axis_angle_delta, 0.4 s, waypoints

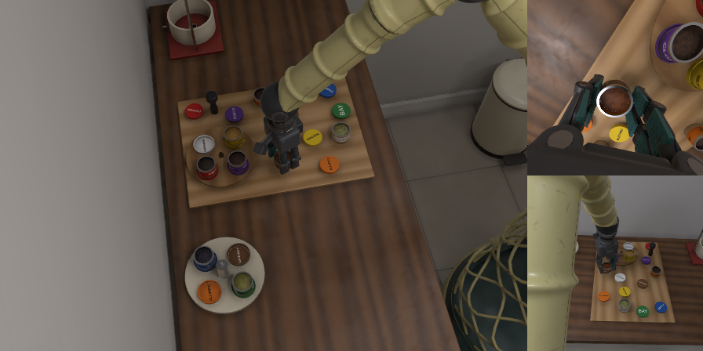R 670 -496 84, -1 -1 -100, 9 -100 1, 46. Base. Camera 974 215 1341, -16 -47 -87, -91 41 -5

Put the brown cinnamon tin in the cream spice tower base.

position: 11.6 9.5 -0.1; rotation: 0.02 -0.01 1.00 14.9; gripper: 3.2
base: 0.0 0.0 0.0
